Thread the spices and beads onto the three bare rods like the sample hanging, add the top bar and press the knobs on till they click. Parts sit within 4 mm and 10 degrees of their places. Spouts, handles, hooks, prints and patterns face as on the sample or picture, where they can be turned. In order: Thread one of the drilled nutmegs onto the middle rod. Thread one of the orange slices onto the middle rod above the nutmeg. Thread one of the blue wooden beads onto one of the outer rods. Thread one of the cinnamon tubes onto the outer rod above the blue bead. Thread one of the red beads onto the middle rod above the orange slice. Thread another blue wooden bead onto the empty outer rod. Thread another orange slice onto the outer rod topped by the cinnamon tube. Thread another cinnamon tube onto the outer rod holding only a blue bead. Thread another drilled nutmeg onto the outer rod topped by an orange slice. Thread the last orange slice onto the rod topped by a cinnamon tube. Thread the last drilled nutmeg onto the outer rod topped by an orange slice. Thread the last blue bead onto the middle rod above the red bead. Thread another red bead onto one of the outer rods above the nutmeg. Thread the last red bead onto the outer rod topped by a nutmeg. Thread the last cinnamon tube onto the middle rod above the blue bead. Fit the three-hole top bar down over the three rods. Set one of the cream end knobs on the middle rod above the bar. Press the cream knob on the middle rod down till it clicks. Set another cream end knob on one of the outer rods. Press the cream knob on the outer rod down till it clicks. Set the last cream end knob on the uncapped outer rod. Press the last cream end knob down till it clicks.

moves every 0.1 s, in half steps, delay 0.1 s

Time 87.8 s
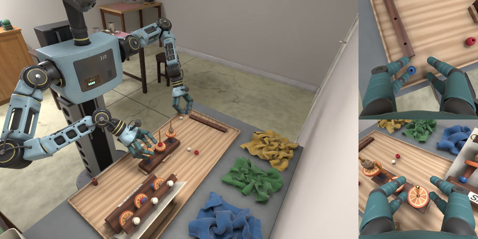C539 R473654392575566491488500401051t519466631i519533631m481532631r481467631e363635367 L512672484528586456416500446033t519525631i519475631m481475631r481525631e478589573

Rm500504500
R497498500r500498500
R497496500
R496494499
R488490503
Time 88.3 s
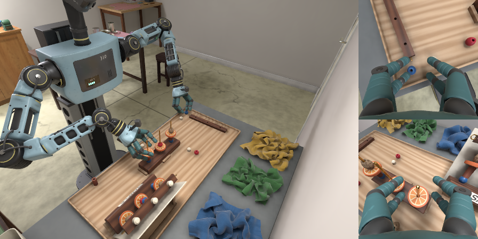C539 R473654392575566491488500401056t519464631i519536631m481536631r481463631e363635367 L512672484528586456416500446033t519525631i519475631m481475631r481525631e478589573

R474488508500502503500
R454488523500506510500
R442492539504512518500
R441506556505516526500
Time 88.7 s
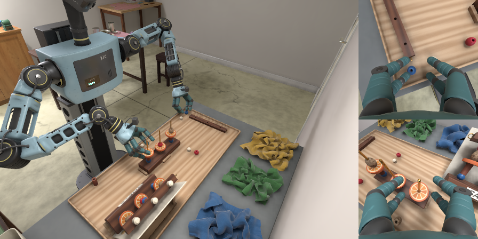C539 R467652395572568490486500401056t519464631i519536631m481536631r481463631e362634367 L512672484528586456416500446033t519525631i519475631m481475631r481525631e478589573

R450522568507520533500
R463538567507520533500
R475548559508518529500e561532529
R484548541506514522500
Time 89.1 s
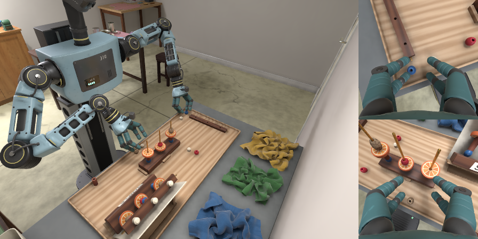C539 R459657406557581485474500403056t519464631i519536631m481536631r481463631e372640371 L512672484528586457416500446033t519525631i519475631m481475631r481525631e478589573

R489542524505510514500
R493530512502504507500
R496518505
hold
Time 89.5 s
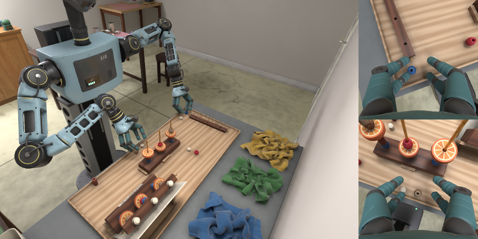C539 R457664410549586484469500405056t519464631i519536631m481536631r481463631e374643374 L512672484528586456416500446033t519525631i519475631m481475631r481525631e478589573

hold
hold
R497510500t500506500i500494500m500494501r500506501
R497522500t500512500i500488500m500488501r500512501
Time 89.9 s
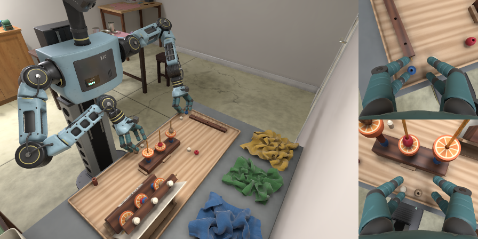C539 R457666410549586484469500405055t519464631i519536631m481536631r481464631e374643374 L512672484528586456416500446033t519525631i519475631m481475631r481525631e478589573

R497532500t500512500i500488500m500488500r500512500
R498536499t500503499i500496499m500496499r500504499
R498532499t500507498i500489497m500490497r500510497
R497528500t500503499i500497499m500496499r500503499
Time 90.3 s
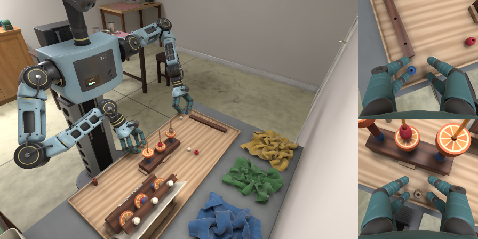C539 R457672410549586484469500405035t519474631i519526631m481526631r481474631e371644375 L512672484528586456416500446033t519525631i519475631m481475631r481525631e478589573

R497518500t500507499i500491498m500490498r500509498
R497510500t500508498i500488497m500488497r500512497
R497504500t500500501i500499501m500499501r500501501
Rt500496501i500505502m500506502r500495502
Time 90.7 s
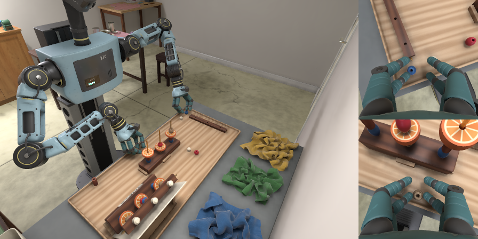C539 R457674410549586484469500405017t519482629i519515628m481517629r481482629e370645375 L512672484528586456416500446033t519525631i519475631m481475631r481525631e478589573

Rt500494502m500508503r500493503
hold
Rm500502500r500498500
Rt500505500i500496500m500494499r500506499
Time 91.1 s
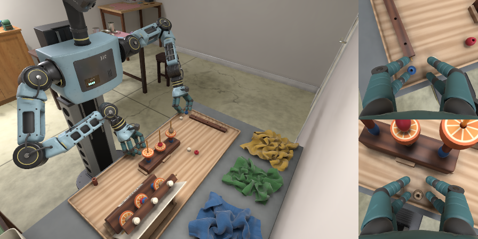C539 R457675410549586484469500405030t519477631i519523631m481524632r481476632e370645375 L512672484528586456416500446033t519525631i519475631m481475631r481525631e478589573

R500500500t500505500r500506499
R500500500500502500500t500505500m500495500
Rt500501500i500499500m500499500r500501500
Rt500503499i500495499m500496499r500505499
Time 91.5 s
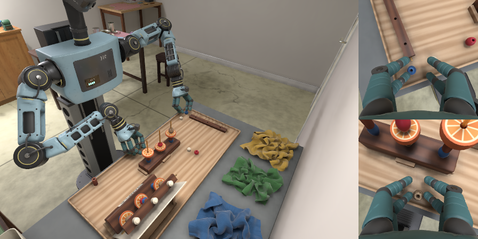C539 R457675410549586484468500405021t519482631i519519631m481519631r481481631e370645375 L512672484528586456416500446033t519525631i519475631m481475631r481525631e478589573

Ri500496499
Rt500503499i500495499m500495499
R497498500500498500500r500504499
hold
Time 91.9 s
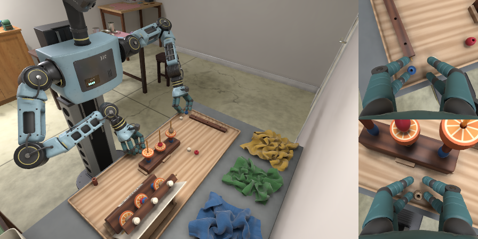C539 R457675410549586484469500405014t519484630i519515630m481518631r481482631e370645375 L512672484528586456416500446033t519525631i519475631m481475631r481525631e478589573

R498488499
R498474499e511490493
R500448497e521486489
R502424494e533482487
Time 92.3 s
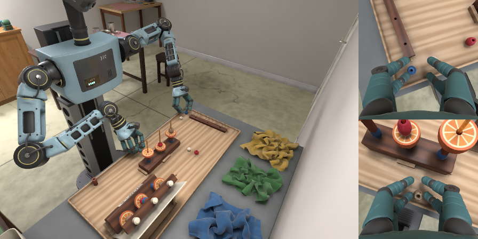C539 R457670410549586484469500405013t519485630i519514630m481518631r481482631e372643374 L512672484528586456416500446033t519525631i519475631m481475631r481525631e478589573

R509402489e545480487
R514390483e555472487
R524388473
R528390464
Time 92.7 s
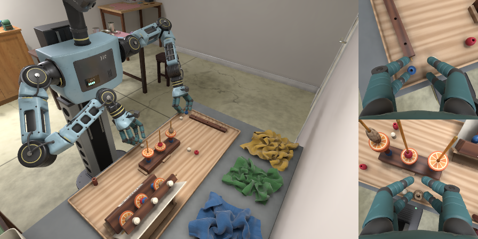C539 R460651407549586484469500405013t519485630i519514630m481518631r481482631e381639372 L512672484528586456416500446033t519525631i519475631m481475631r481525631e478589573

R538398454e556442477
R545408446e541422464
R548428441e525418461
R544452443
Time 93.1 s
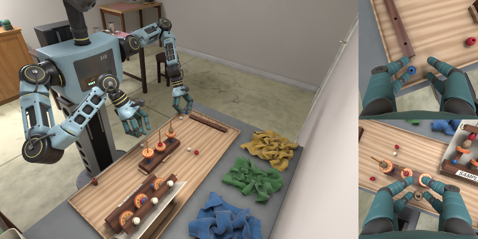C539 R468634398548586484469500405013t519485630i519514630m481518631r481482631e390626367 L512672484528586456416500446033t519525631i519475631m481475631r481525631e478589573

R533480455500498497500
R522502469
R509512485
R502512494500500500500
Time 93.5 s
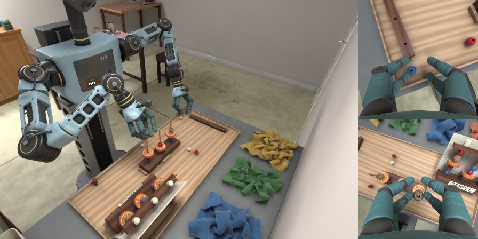C539 R474633392549586485470500405013t519485630i519514630m481518631r481482631e390624365 L512672484528586456416500446033t519525631i519475631m481475631r481525631e478589573

hold
hold
hold
R497502500 L502500501t500499500i500502500m500501500r500499500
R497506500 L506500502t500496499i500506498m500506499r500495499
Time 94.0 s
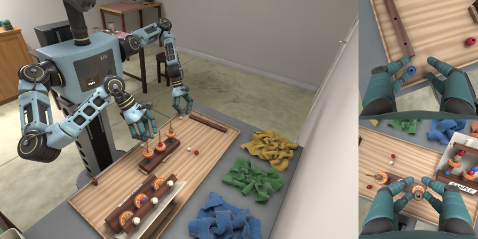C539 R474634391549586485470500405013t519485630i519514630m481518631r481482631e390624366 L512672484528586456416500446033t519525631i519475631m481475631r481525631e478589573

R497510500 L513498503t500499500i500501500m500501500r500499500
R497516500 L516498502r500499500
R497526500 L516502499
R497538500 L515504497
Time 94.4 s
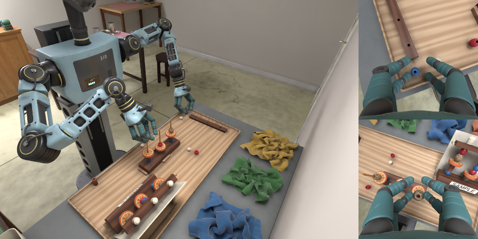C539 R474637392549586485470500405013t519485630i519514630m481518631r481482631e389625366 L515673485528586456416499446030t519523631i519477631m481477631r481523631e478589573

R497554500 L510508497
R497564500 L505510496
R497558500 L500512497
R496546499 L498512499
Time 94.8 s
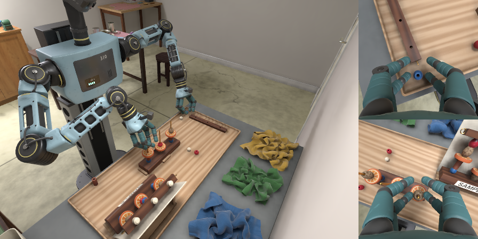C539 R474647392549586485470500405013t519485630i519514630m481518631r481482631e385630367 L516675484528586456416500446031t519524631i519477631m481477631r481523631e480592572

R496530499
R497518500 L497504500
hold
hold
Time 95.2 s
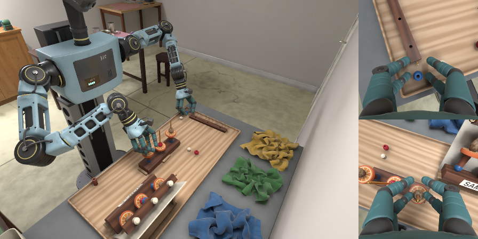C539 R474652392549586485470500405013t519485630i519514630m481518631r481482631e383631367 L516676484528586457416500446031t519524631i519477631m481476631r481523631e480592572

hold
Lt500495500i500506500m500505500r500496500
R498498499t500496501i500505501m500500499r500499500
R498496499t500488501i500513501m500509500r500491500 Lt500495500r500495500
R497494500t500483501i500519501m500515500r500485500 Lt500496500i500503500m500505500r500495500
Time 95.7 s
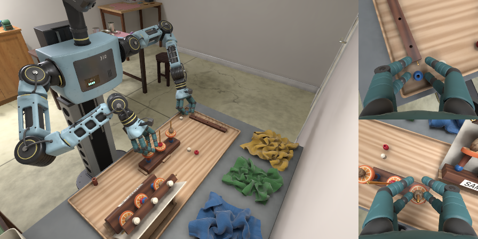C539 R474652391549586485470500405026t519478631i519520631m481521631r481478631e383631367 L517676484528586457416500446020t519519631i519482631m481477631r481520631e480592572

R492486501t500485500m500514500r500486500 Lm500506500
R483476502
R468456495i500505500e488478486 Lt500497499i500505498m500506498r500496499
R458436485t500499500m500502500e482470478 L496500499t500500499i500501500m500506499r500499500
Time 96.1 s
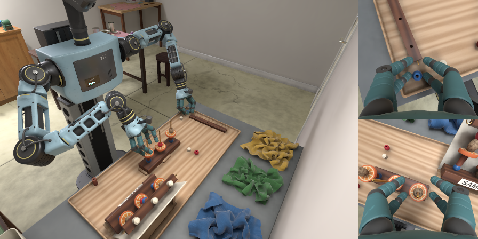C539 R470646391549586485470500405050t519466631i519533631m481533631r481467631e382630366 L517676484528586457416500446015t519516631i519484631m481479631r481516631e480592572

R457422461e474462475 L495492496t500501500m500507499
R462418438 L493476492
R473428424 L490454477500504500500i500499500m500506499
R483442424 L481436460500510500500r500499500
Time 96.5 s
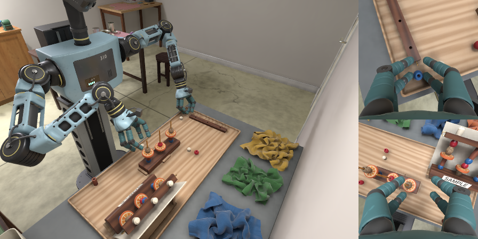C539 R465632380549586485470500405051t519466631i519533631m481533631r481467631e377623362 L515670482527586456415500447017t519517631i519484631m481483631r481518631e480591572

R492460435 L471426437500516500500m500505499
R497474452 L465424422500518500500
R499486472 L460426411500520500500r500497499
R499494484 L458430407500520500500
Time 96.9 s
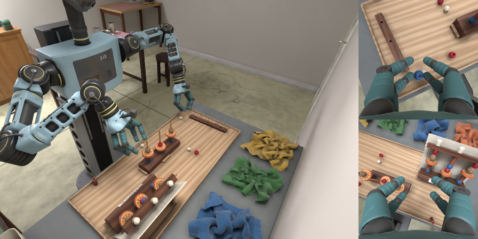C539 R464628372549586485470500405051t519466631i519533631m481533631r481467631e375620360 L510658469523586454410500456017t519517631i519484631m481484631r481519632e484598569

L456434403500518500500r500496499e557584423
L456436403498516499500
L456438400498516499500r500495498
L455442399498516499500m500503499
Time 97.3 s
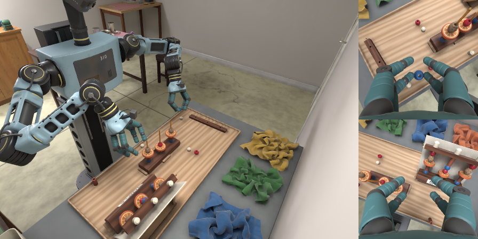C539 R464628371549586485470500405051t519466631i519533631m481533631r481467631e375620360 L503647451518586452406500466017t519517631i519484631m481484631r481519632e494613553

L453444398500514500500r500494498
L453448398499512502500
L453450395499510502500
L451454394498510499500t500499500
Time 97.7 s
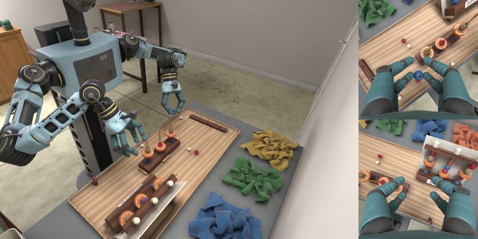C539 R464628371549586485470500405051t519466631i519533631m481533631r481467631e375620360 L495637432513586451404500473017t519517631i519484631m481483631r481518631e502619528

L452460392498508499500r500494499
L451468394498506499500e496484378
R499498502 L455482402e488484395
L462496415497502500500r500494498e484490417
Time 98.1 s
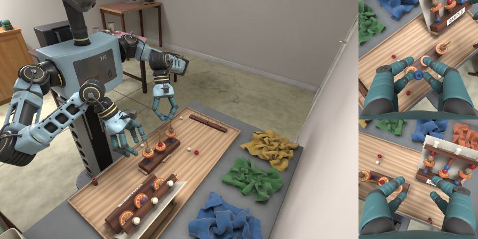C539 R464628371549586485470500405051t519466631i519533631m481533631r481467631e375620360 L486631412512586451403500477016t519516631i519484631m481483631r481517632e502617505

L473512441
L484522465m500505498
L493522487
L500516497
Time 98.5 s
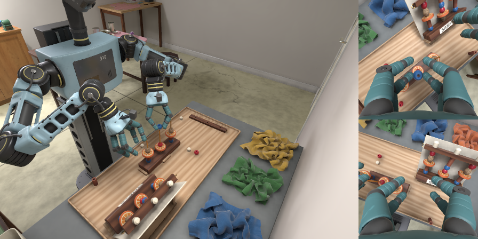C539 R464628371549586485470500405051t519466631i519533631m481533631r481467631e375620360 L483634403511586450402500478016t519516631i519484631m481482631r481517631e499617497

hold
Lm500506498
hold
hold
hold
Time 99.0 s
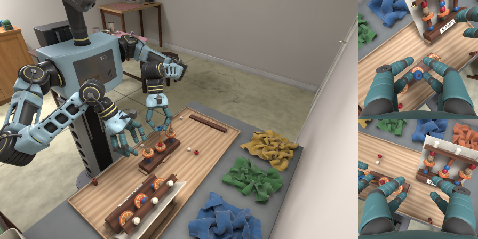C539 R464628371549586485470500405051t519466631i519533631m481533631r481467631e375620360 L483635403511586450402500478016t519516631i519484631m481483631r481517631e499618497

Lm500507498
R500498503 L499498504
hold
R499498504
L500500503
Lm500507498
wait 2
L497500508m500507498
L495500509
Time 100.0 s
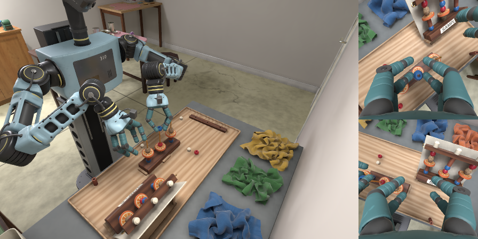C539 R464628372549586485470500405051t519466631i519533631m481533631r481467631e375620360 L483635403511586450402500478016t519516631i519484631m481483631r481517631e499618498

L495502509
L496504505
L498510503m500507498r500493497
L499516502
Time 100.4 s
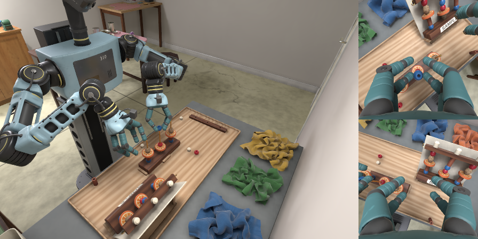C539 R464628372549586485470500405051t519466631i519533631m481533631r481467631e375620360 L483636404511586450402500478016t519516631i519484631m481483631r481517631e499619499

L499526502
L499536502m500508498
L499544502
L498546503r500494498
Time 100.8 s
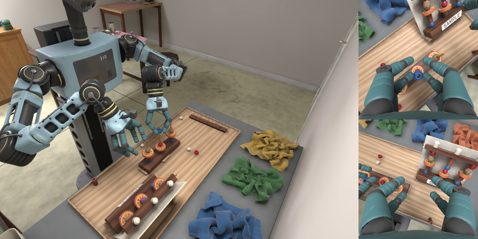C539 R465628372549586485470500405051t519466631i519533631m481533631r481467631e375620360 L483642404511586450402500478016t519516631i519484631m481486631r481514629e499621500

L499546502m500501499r500500501
L499546504m500495501r500504502
L500544503m500494501r500505502
L499538502
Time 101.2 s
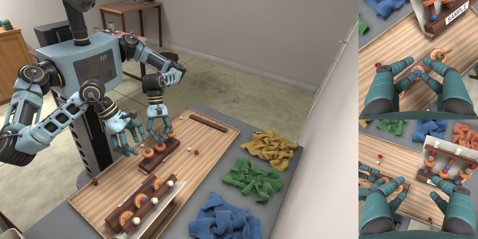C539 R464628372549586485470500405051t519466631i519533631m481533631r481467631e375620360 L483650404511586450402500478016t519516631i519484631m481487630r481513630e497625502

L499528502e498506506
L499518502
hold
hold
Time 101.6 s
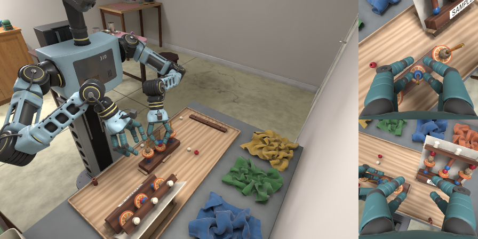C539 R464628372549586485470500405051t519466631i519533631m481533631r481467631e375620360 L483655404511586450402500478016t519516631i519484631m481482631r481518631e497626503

Lm500502500
hold
Lm500503500
Lr500498500
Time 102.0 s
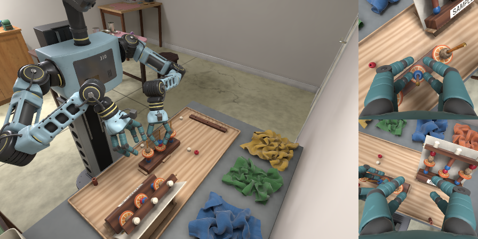C539 R464628372549586485470500405051t519466631i519533631m481533631r481467631e375620360 L483655404511586450402500478016t519516631i519484631m481482631r481518631e497626503

Lm500504500
hold
Lm500504499r500497499
hold
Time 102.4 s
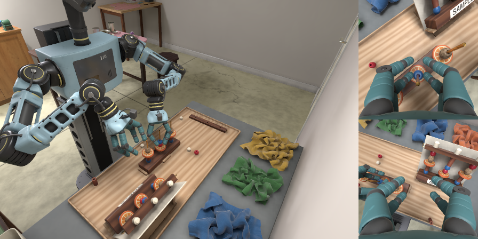C539 R464628372549586485470500405051t519466631i519533631m481533631r481467631e375620360 L483655404511586450402500478016t519516631i519484631m481482632r481518631e497626503

Lr500496499
Rt500505500i500495500m500495500r500505500 Lt500509500i500492500m500496499r500505499
Lt500517500i500483500m500484499r500516499
Rt500505500 Lt500516500m500482498r500519499
Rt500505500i500495500m500495500r500505500 Lm500486499r500513500
Rt500501500i500499500m500499500r500501500 Lm500494500r500505500
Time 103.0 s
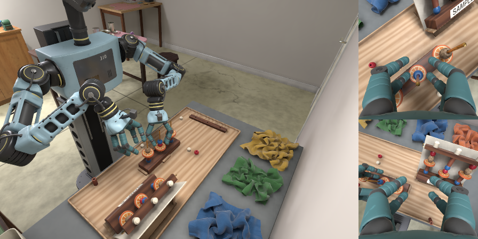C539 R464628372549586485470500405041t519472631i519529631m481529631r481471631e375620360 L483655404511586450402500478047t519532631i519469631m481467631r481533631e497626503

Rt500504499i500493499m500494499r500506499
Rt500501500i500499500m500499500r500501500
Rt500505500i500493499m500493499r500507499
Rt500500501i500499500m500499500r500501500
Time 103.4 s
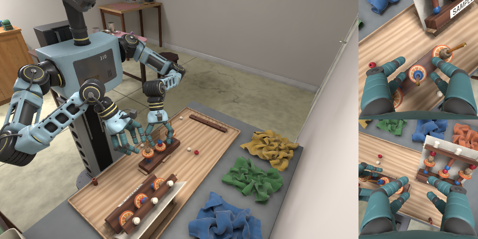C539 R464628372549586485470500405032t519476631i519524631m481524631r481476630e375620360 L483655404511586450402500478050t519533631i519467631m481466631r481534631e497626503

Rt500504499i500492498m500492498r500508498
Rt500499501i500502501m500502501r500499501
Rt500499500r500498501 L498496503
R498498503i500504501 L498492503
R487496507 L500480503
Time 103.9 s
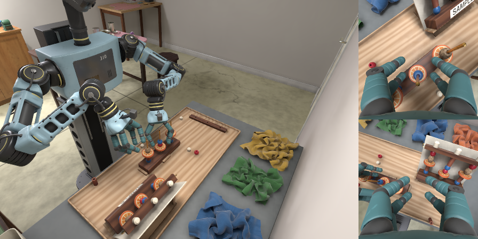C539 R464628372549586485470500405032t519475631i519523631m481524631r481477631e375620360 L482655404511586450402500478050t519533631i519467631m481466631r481534631e497626503

R476496517m500501500 L502464504
R466498537 L507436508
R466504560 L513414515
R479514585498500499500 L525398527
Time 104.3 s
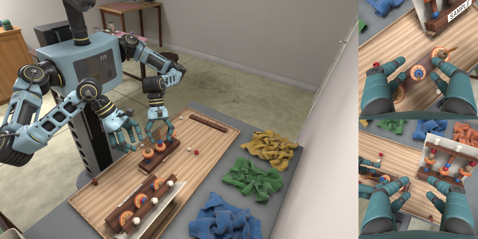C539 R460628376549586485470500405034t519475631i519525631m481525631r481475631e372620360 L483647405511586450402500478050t519533631i519467631m481466631r481534631e499623502

R500524601498498499500 L538394542e524450518
R521534610500498497500e559524518 L553400556
R534540610500496497500 L564410565
R542542609499496494500 L573424572
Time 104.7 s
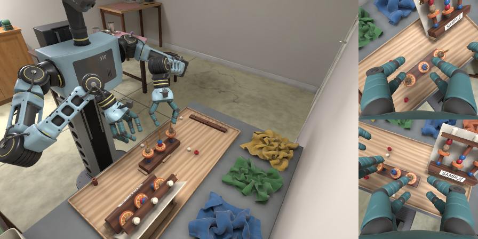C539 R461633393550585484471500404034t519475631i519525631m481525631r481475631e382624363 L491628413511586450402500478050t519533631i519467631m481466631r481534631e503614508

R546544607499494492500 L577438577
R550544605499494492500 L575454576
R553546602497492490500 L566468569
R556548597497492488500e560522547 L552480553
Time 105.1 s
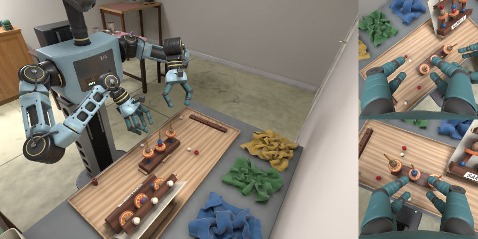C539 R470641413554583485474500404034t519475631i519525631m481525631r481475631e396630372 L505618426511586449402500478050t519533631i519467631m481466631r481534631e504611520

R556550594498490486500e553520549 L536488535
R557550593498490486500e549520551 L520494520
R558552591498490486500e544522554 L510496510
R560554589498490483500e538522555
